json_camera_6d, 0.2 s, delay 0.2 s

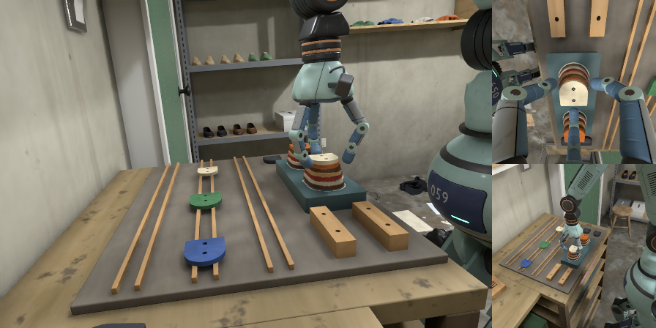R 130 -16 528, 9 96 26, -91 -3 42, 59, tips 0 -38 146, 33 19 146, -33 19 146. Base. Camera 229, -7 -96 -28
{"arm": {"position": [0.130, -0.016, 0.528], "rotation": [-0.409, 0.273, -0.870, -0.908, -0.032, 0.417], "gripper": 0.059, "thumb": [0.000, -0.038, 0.146], "index": [0.033, 0.019, 0.146], "middle": [-0.033, 0.019, 0.146]}, "base": [0.000, 0.000, 0.000]}

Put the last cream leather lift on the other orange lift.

{"arm": {"position": [0.119, -0.042, 0.528], "rotation": [-0.410, 0.273, -0.870, -0.908, -0.032, 0.417], "gripper": 0.059, "thumb": [0.000, -0.038, 0.146], "index": [0.033, 0.019, 0.146], "middle": [-0.033, 0.019, 0.146]}, "base": [0.000, 0.000, 0.000]}
